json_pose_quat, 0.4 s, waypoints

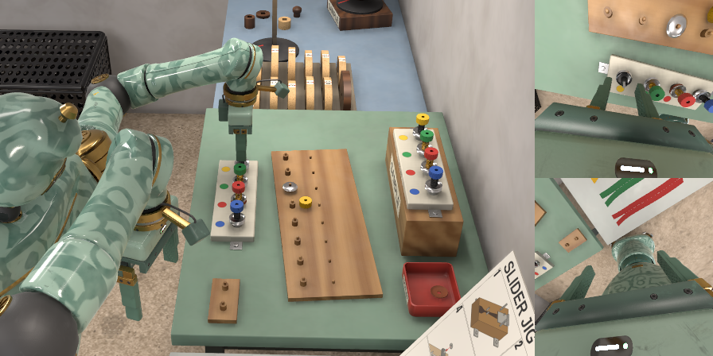R 348 32 231, 0 0 -100, 0 -100 0, 110. L 274 589 72, 0 0 -100, 32 -95 0, 42. Base. Camera 746 -656 1014, -25 75 -61, 95 32 1
{"right": {"position": [0.348, 0.032, 0.231], "rotation": [0.000, 1.000, 0.000, 0.000], "gripper": 0.110}, "left": {"position": [0.274, 0.589, 0.072], "rotation": [0.002, -0.987, -0.162, 0.001], "gripper": 0.042}, "base": [0.000, 0.000, 0.000]}

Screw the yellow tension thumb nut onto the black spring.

{"left": {"position": [0.338, 0.563, 0.096], "rotation": [0.000, -0.987, -0.162, 0.002]}}
